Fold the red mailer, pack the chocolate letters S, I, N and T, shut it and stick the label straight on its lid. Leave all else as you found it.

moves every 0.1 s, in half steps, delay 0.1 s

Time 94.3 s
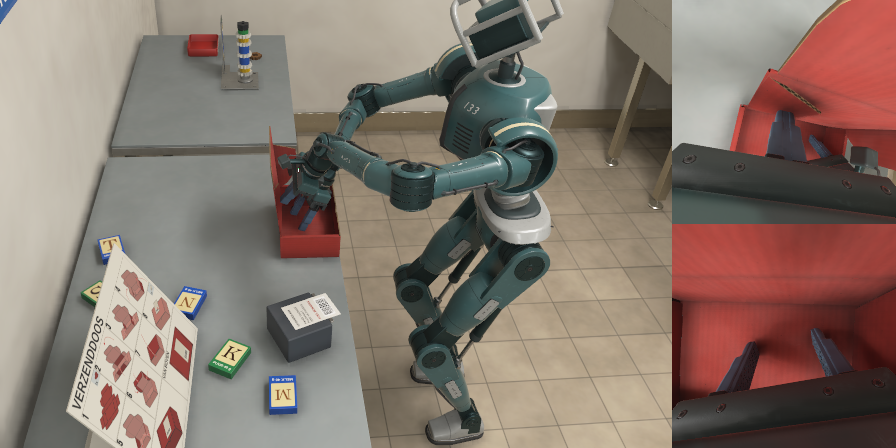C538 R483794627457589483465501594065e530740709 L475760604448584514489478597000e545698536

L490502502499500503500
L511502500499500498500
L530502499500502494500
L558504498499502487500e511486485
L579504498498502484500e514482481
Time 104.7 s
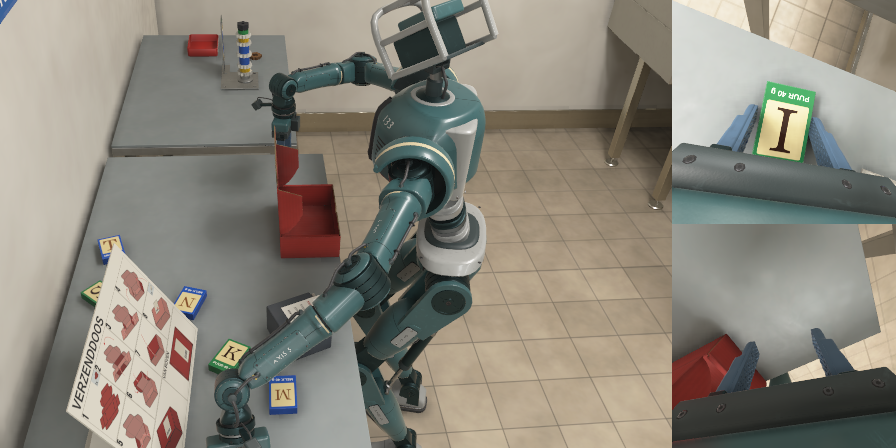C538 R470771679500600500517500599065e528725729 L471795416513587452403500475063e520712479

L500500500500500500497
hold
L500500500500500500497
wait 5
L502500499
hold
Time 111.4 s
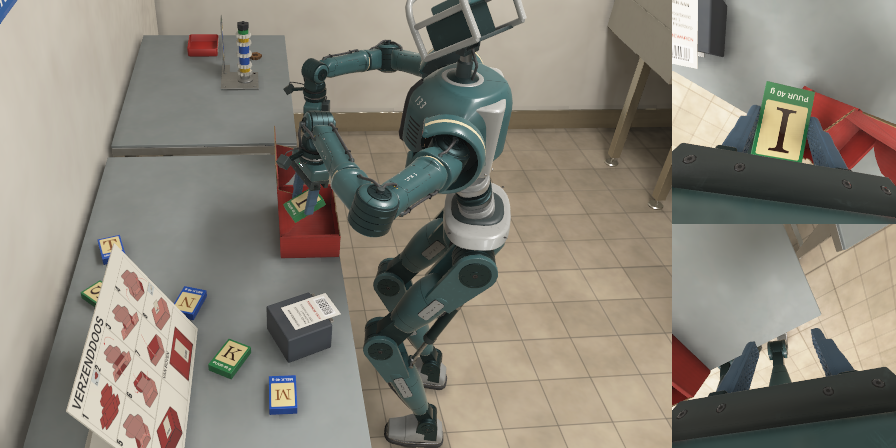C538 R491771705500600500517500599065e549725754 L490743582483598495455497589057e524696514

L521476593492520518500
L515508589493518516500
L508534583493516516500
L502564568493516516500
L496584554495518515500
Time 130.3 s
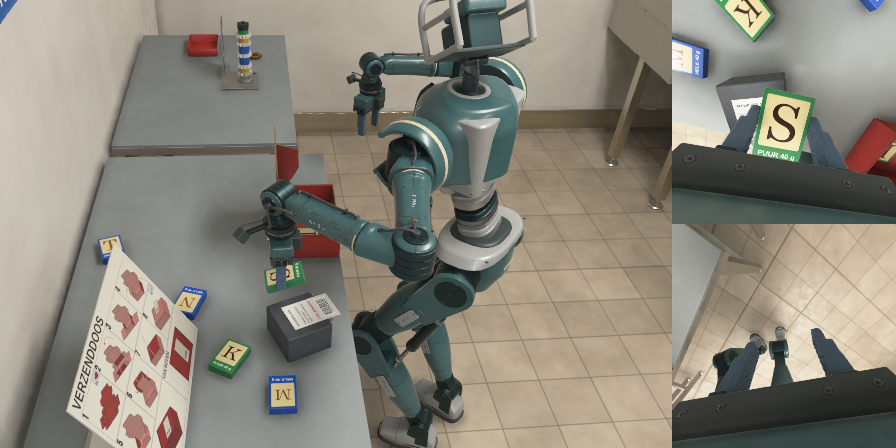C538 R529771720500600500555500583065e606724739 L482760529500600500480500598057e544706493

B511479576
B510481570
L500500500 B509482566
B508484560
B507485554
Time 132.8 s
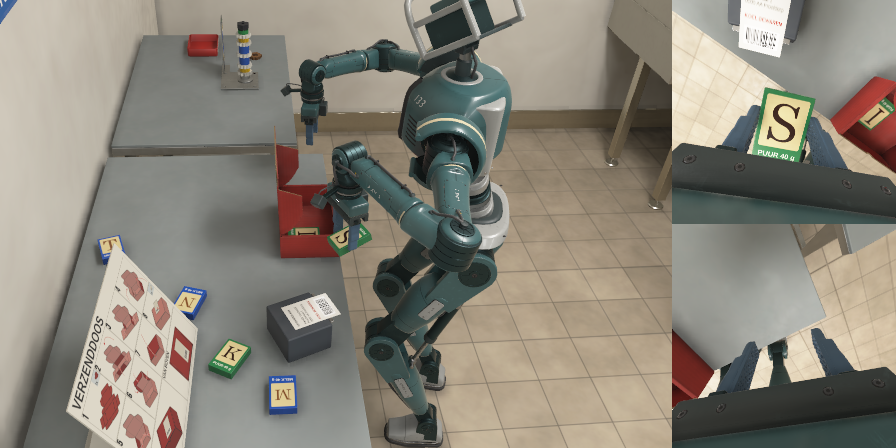C538 R489771703500600500515500599065e547724753 L514748555501600497453503588057e564704498

L475506623500514504500
L474514621500514506500e352492565
L473522619501514508500e361498578
L472528617499516509500e371502592
L472534615499516509500
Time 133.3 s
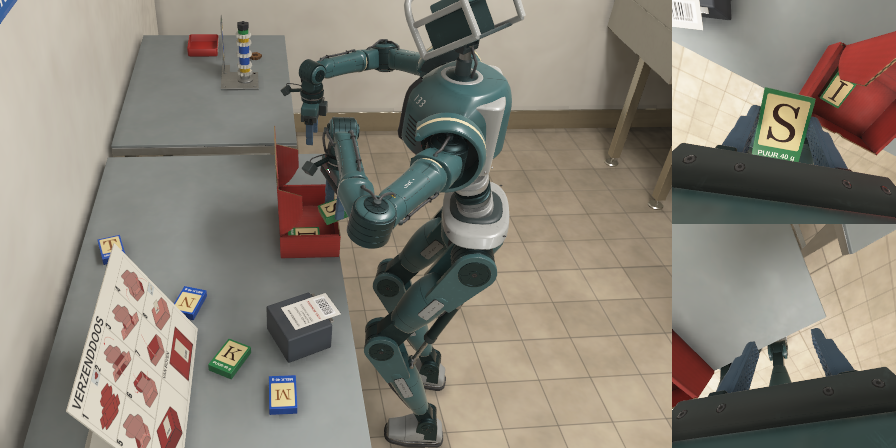C538 R489771703500600500515500599065e547724753 L508752586495600497464501593057e525703512

L469540614500516511500
L468544612500516511500
L467550609499518513500
L463552604498518516500
L462554598498518516500e460522598
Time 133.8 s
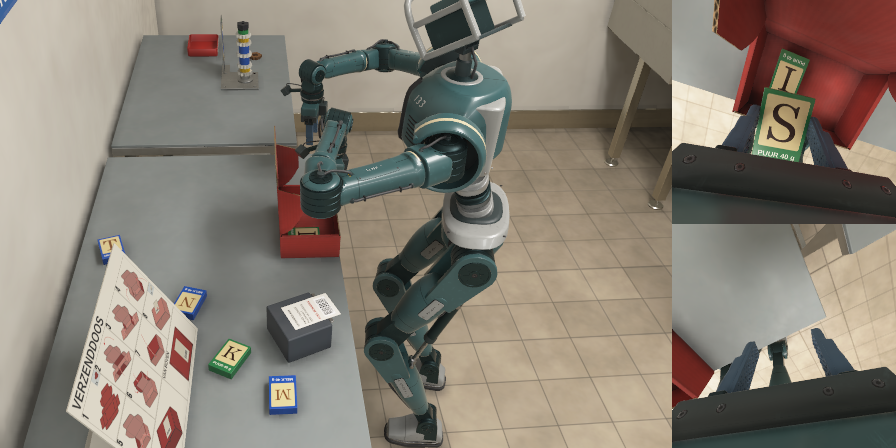C538 R489771703500600500515500599065e547724753 L500763616484599496479500598057e500708541

L464552591499516513500e472518589
L470540569498514512500
L479528543499510509500
L488514518
hold
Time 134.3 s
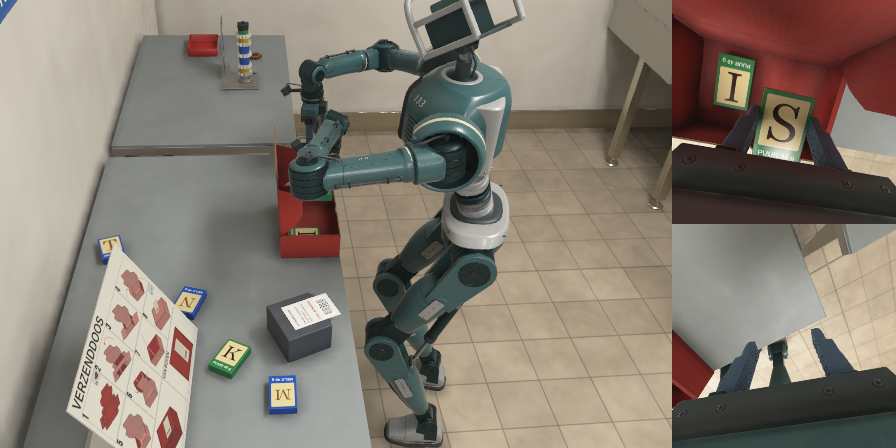C538 R489771703500600500515500599065e547724753 L493773634475597497491501600057e493712562

hold
hold
L488506498
L480514498
L475530497500498500500
L480544498
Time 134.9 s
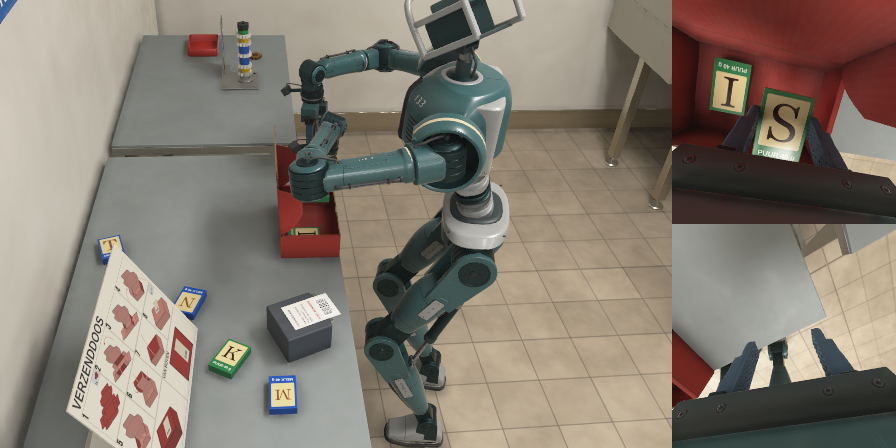C538 R489771703500600500515500599065e547724753 L491775634474597497491500600057e493713562

L487560499
L493568499
L496562500
L498550501
L498536501e502512506
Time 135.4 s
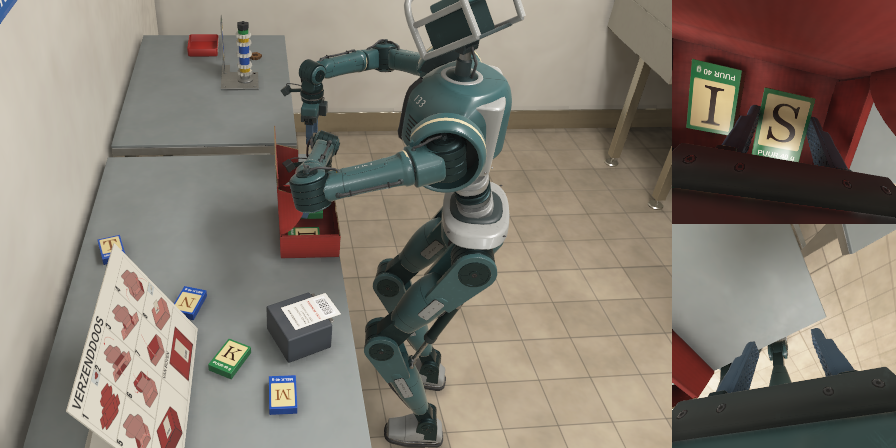C538 R489771703500600500515500599065e547724753 L488789633474597497490500599057e494721562

L500526500500500500511
L498512501
L500508500
hold
hold
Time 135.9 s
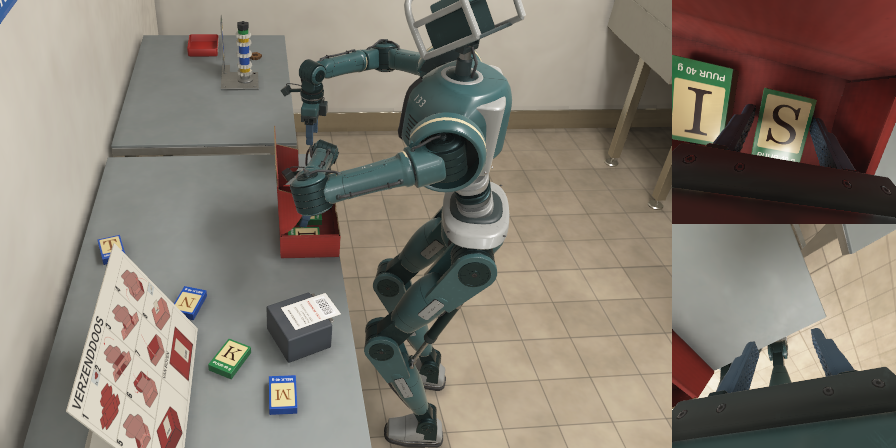C538 R489771703500600500515500599065e547724753 L487795633474597497490501599068e495724563

hold
L500496500
L502484499
L502466499
L504438500
L504416500
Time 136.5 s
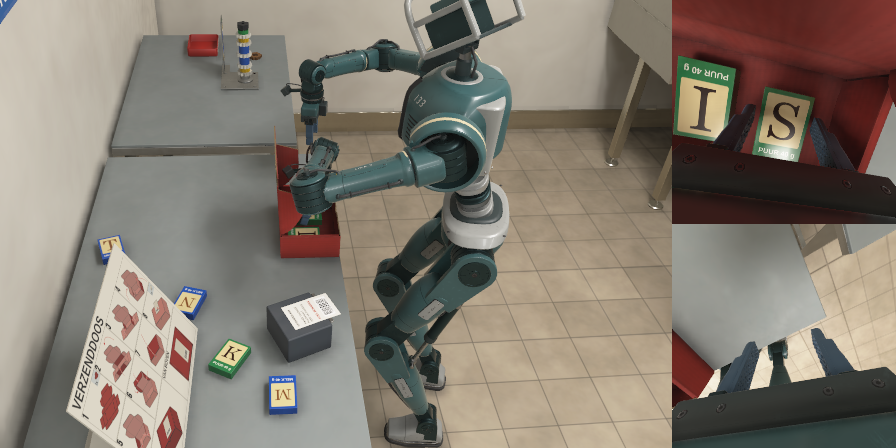C538 R489771703500600500515500599065e547724753 L488792633474597497490500599068e495722562

L508422493
L511444480499496498500e498464479
L520466459501494497500
L524480438500492496500
L530484414502488495500
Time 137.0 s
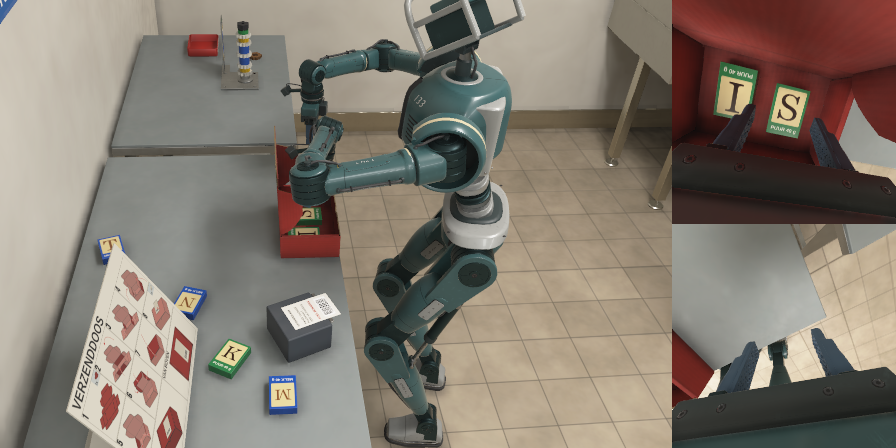C538 R489771703500600500515500599065e547724753 L490775629475597497488500599068e494713557

L531484396501486493500
L530482388501486493500
L527482385501486493500e569480388
L522482385501486493500e584476383
L517482383501486493500
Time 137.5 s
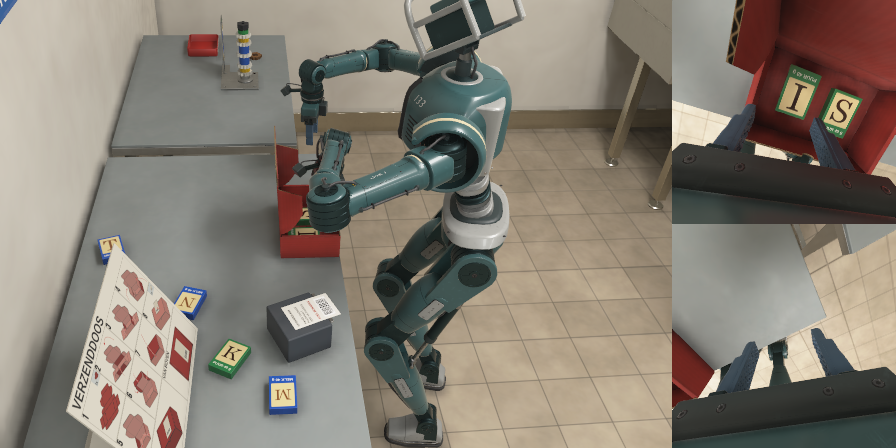C538 R489771703500600500515500599065e547724753 L498771603481598496476499597068e506711531

L515482384501484493500
L514482382501484493500
L512482383501486493500
L511482383501486493500
L510484381501484493500
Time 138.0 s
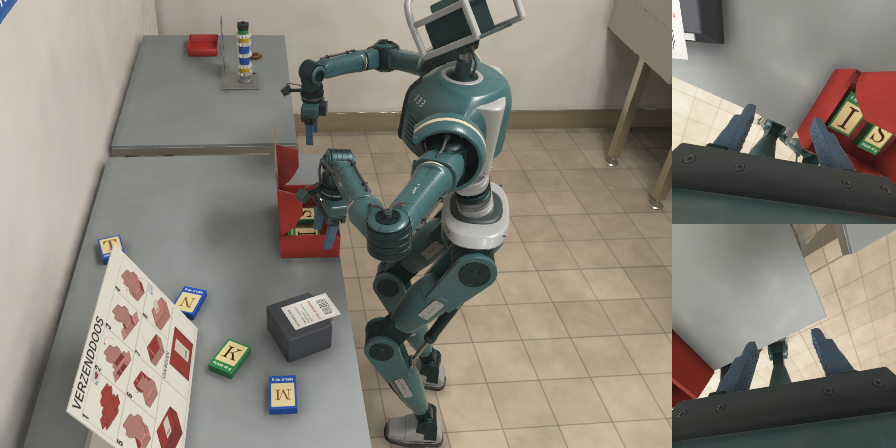C538 R489771703500600500515500599065e547724753 L502766573487599497464498593068e537706505

L510484381501484493500
L512486381501486493500
L512486383501486493500e598500492
L513488384501486493500e584504498
L513490384501486493500e570504502
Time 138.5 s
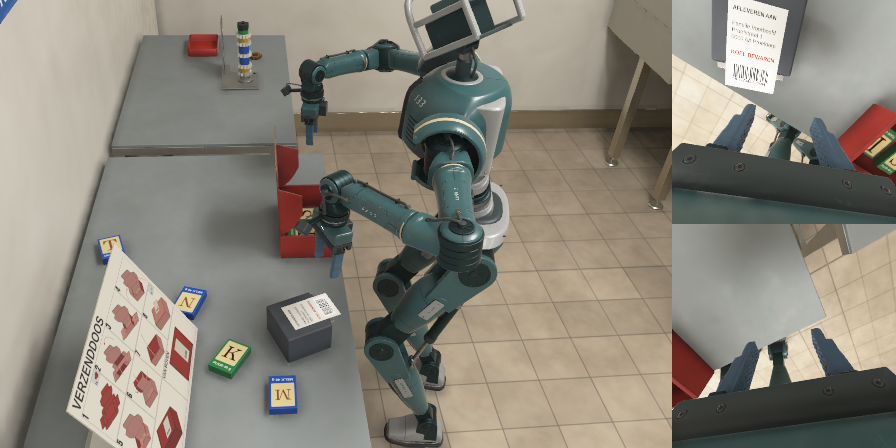C538 R489771703500600500515500599065e547724753 L505762542494600498452499588068e568704498

L515492388501486493500e558502504
L516494396500486494500e544502506
L513496421500490496500
L509496449499494498500
L504498477
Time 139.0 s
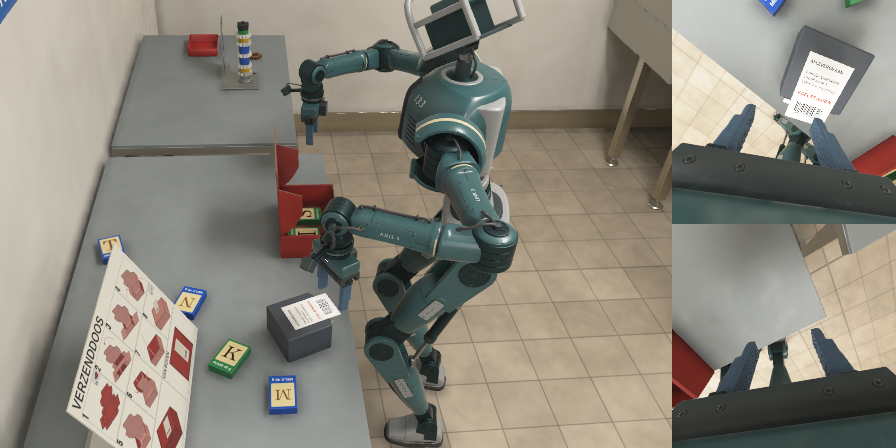C538 R489771703500600500515500599065e547724753 L509760515499600500442500581068e582705499

hold
hold
hold
B500500498
L500500500 B500501491
B501503481
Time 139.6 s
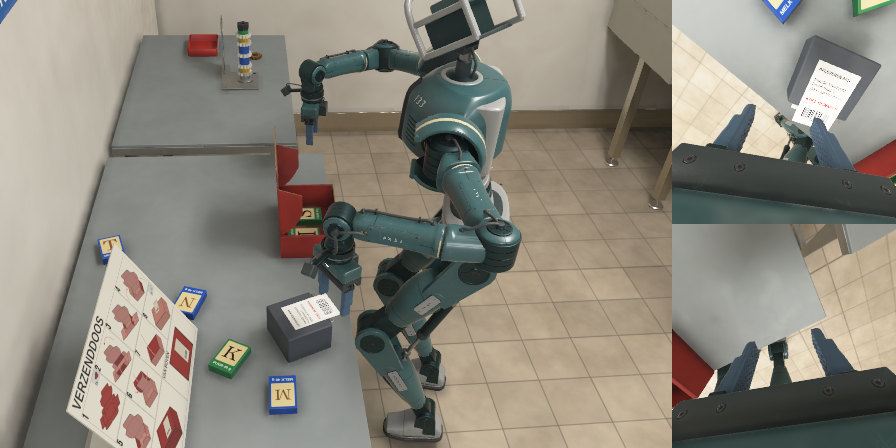C538 R489771703500600500515500599065e547724753 L509760512499600499441500581068e583705500

B501505470
B502507459
B502508450
B502509442
B503509435
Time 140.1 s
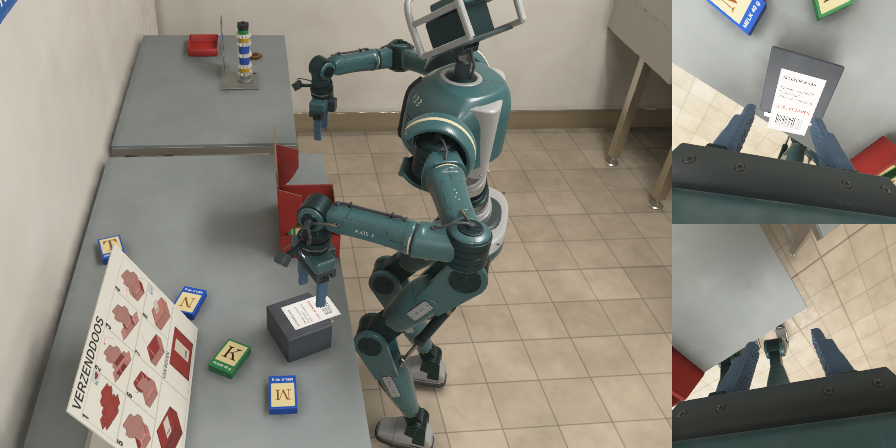C538 R497771712500600500527500596065e561724755 L495760520499600499451500587068e567705499

B503510428
B503511423
B503512420
B504513418
B504513416
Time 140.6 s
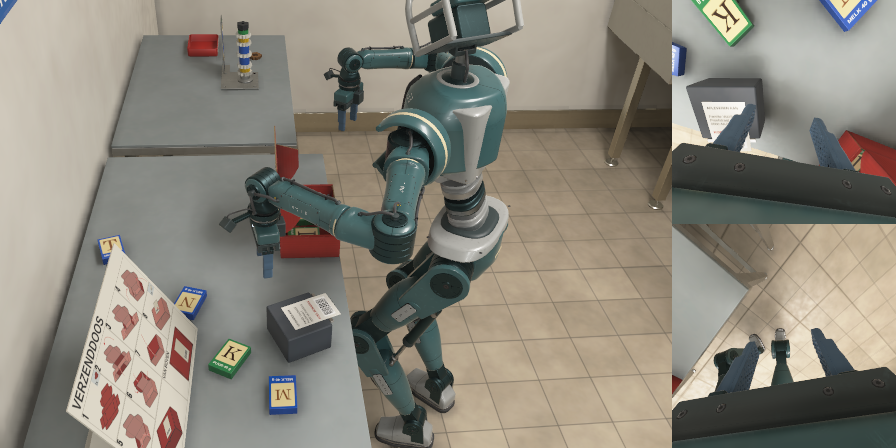C538 R519771728500600500551500586065e591724753 L467759544499600499475500597068e531705504

B504513417
B504512418
B504512421
B503511426
B503510431
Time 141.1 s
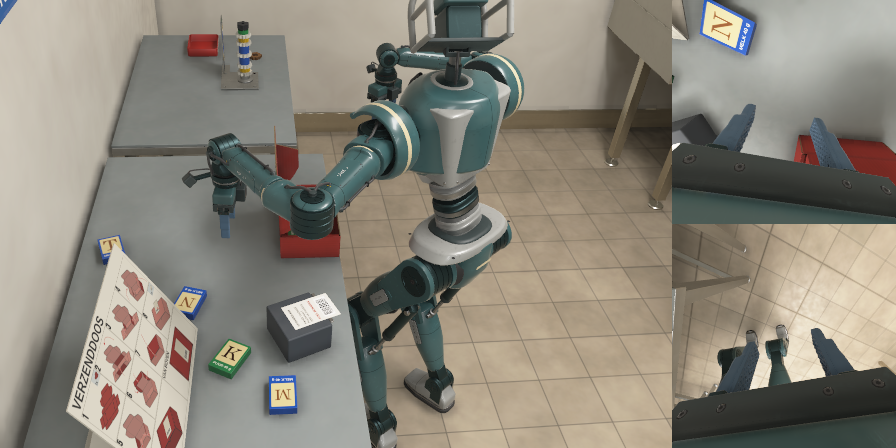C538 R548771739500600500574500567065e624724741 L443760578499600500505500600068e492705522

B502509438
B502508446
B502507455
B502505464
B501504474
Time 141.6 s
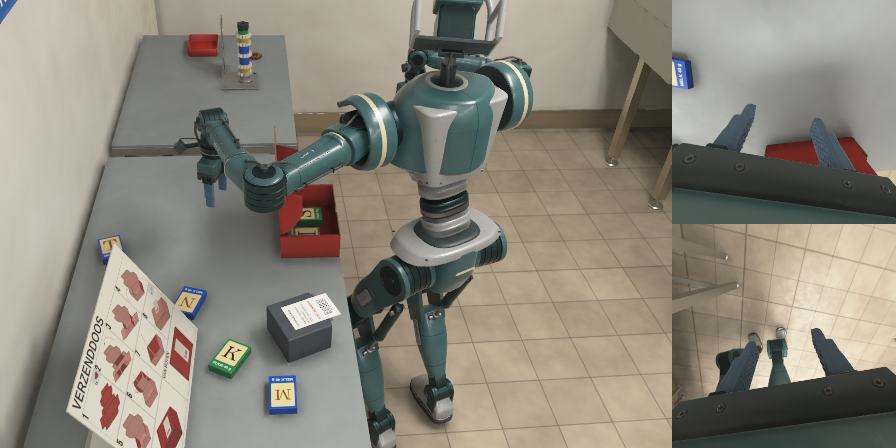C538 R570771741500600500587500550065e645724727 L433760607499600500526500596068e469705541

B500502484
hold
hold
hold
hold
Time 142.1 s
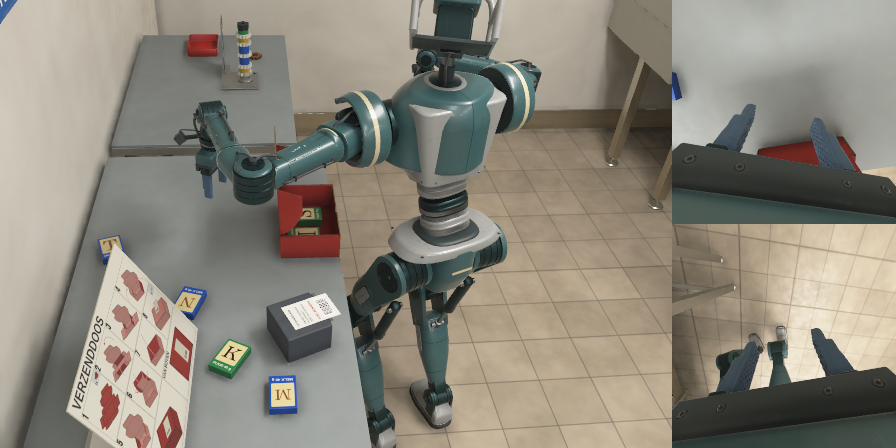C538 R576771741500600500589500545065e650724723 L432760614499600500531500595068e464705546

L487504495500496504536
L469510489499490509500
L440518481499480513500
L418526473499472520500
L402532467499466524500
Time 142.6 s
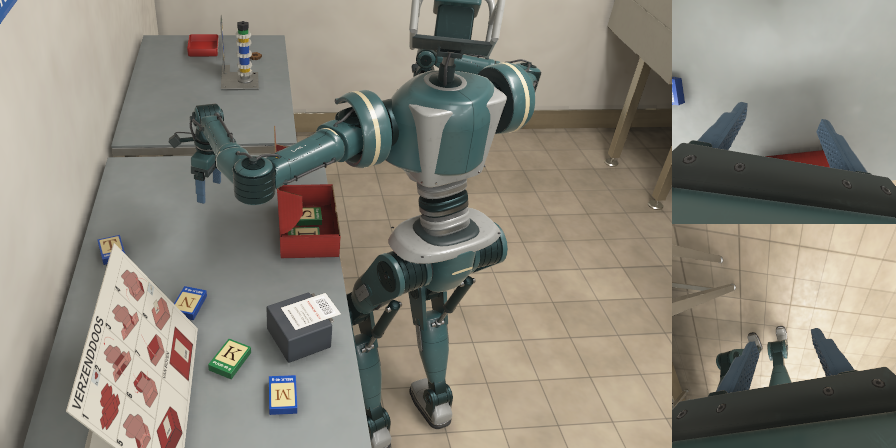C538 R576771741500600500589500545065e650724723 L425761612493600499524502597091e464704546

L394534463501464528500e489504509
L390534463499464529500e483506516
L388534464499464529500e478504520
L390534463499462529500e473502528
L390534463499462529500e471502534
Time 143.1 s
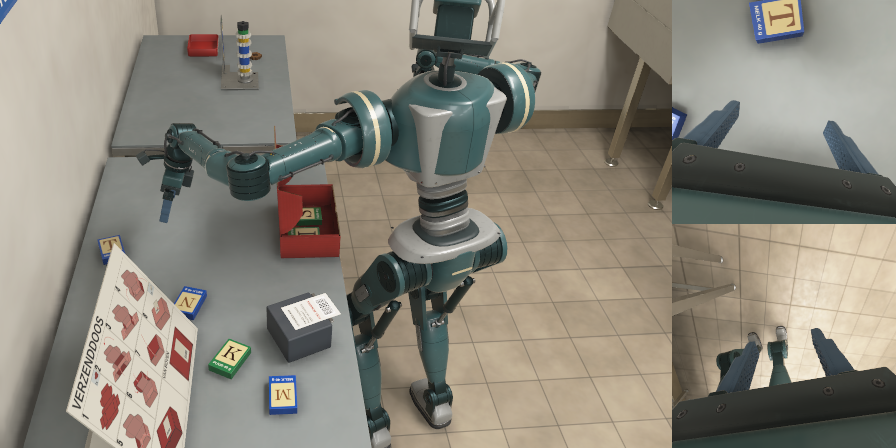C538 R575771741500600500589500545065e650724723 L398770602472596493492505600104e461705550

L396532467499464529500e465502542
L405528470500468526500e466504544
L428522478499476520500e474504537
L455514486501486513500
L478506494500492506500
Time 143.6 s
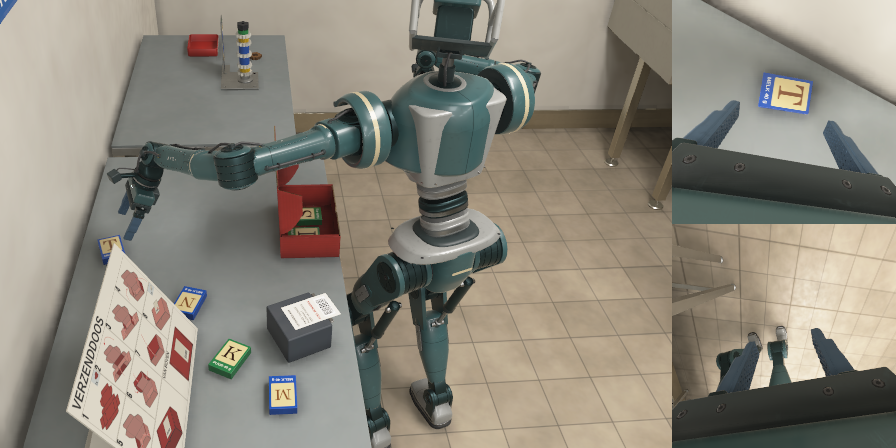C538 R575771741500600500589500545065e650725723 L373778594455587481462501593104e453705560

hold
hold
hold
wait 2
L502500499
hold
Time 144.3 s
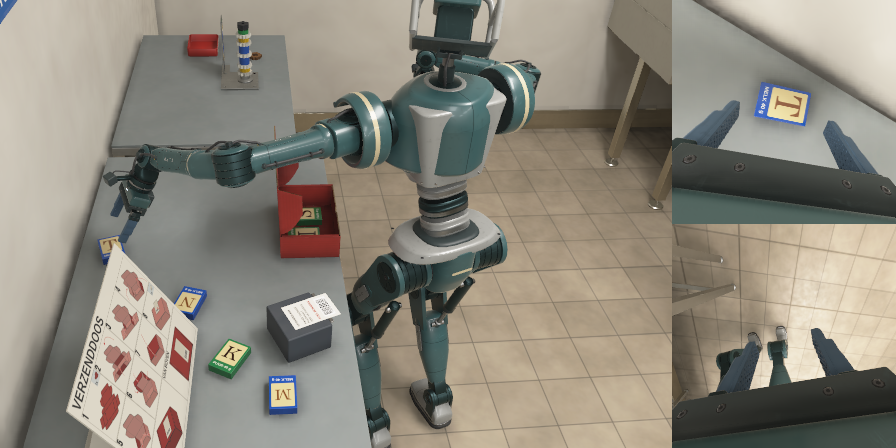C538 R576771741500600500589500545065e650725723 L371779593454586479459500591104e452706561

hold
hold
L492516497
L484532493
L475552491
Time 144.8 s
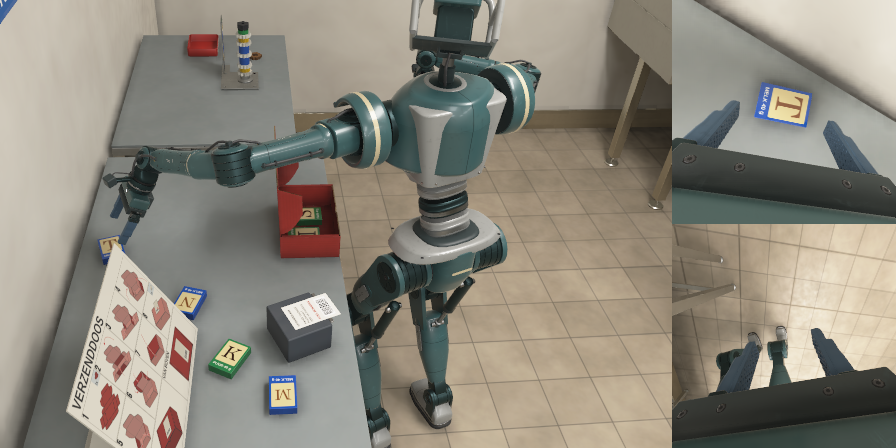C538 R576771741500600500589500545065e650725723 L370781592454586479459500591104e452706562

L468564489
L470556491
L477540492
L490520496
hold
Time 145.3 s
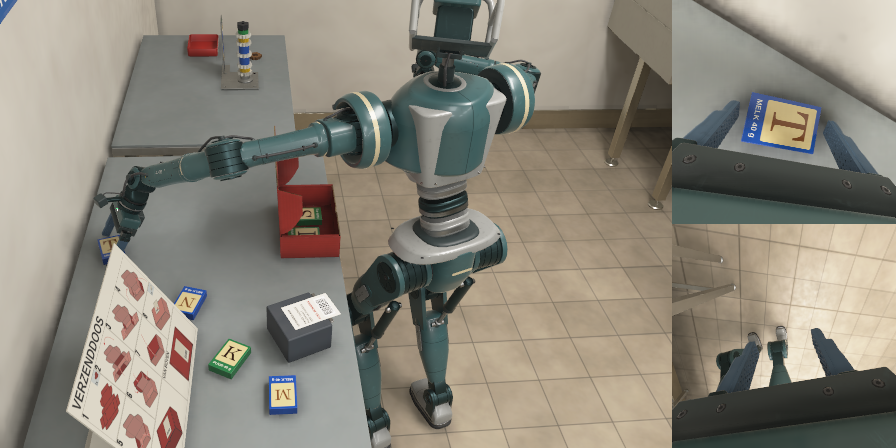C538 R575771741500600500589500545065e650725723 L363794590454586479459500591104e447709571

L500500500
L500500500500500500497
hold
L500500500500500500497
hold
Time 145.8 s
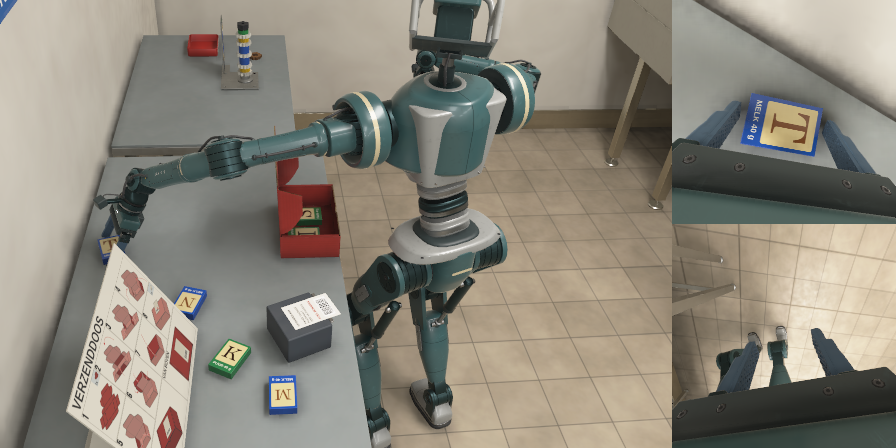C538 R575771741500600500589500545065e650725723 L363794590454586479459500591098e447709572

L500498500500500500497
hold
L500500500500500500497
hold
L500500500500500500497
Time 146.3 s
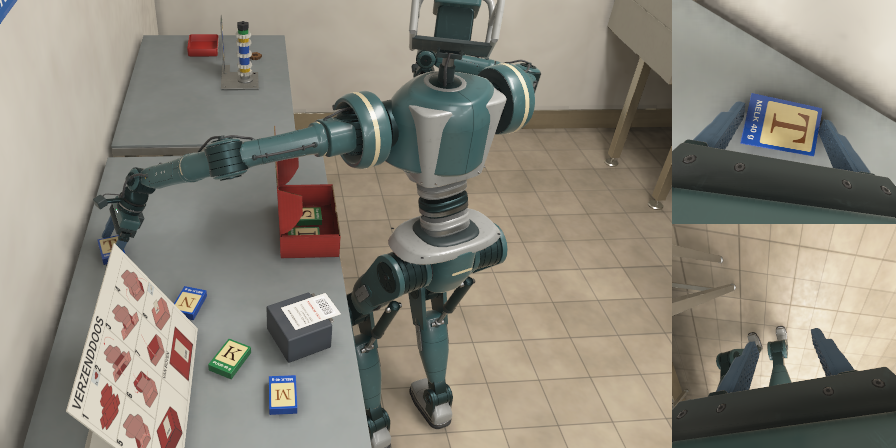C538 R576771741500600500589500545065e650725723 L363794590454586479459500591092e447709572

L500500500
L500500500500500500497
hold
L500500500500500500497
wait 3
L500486500
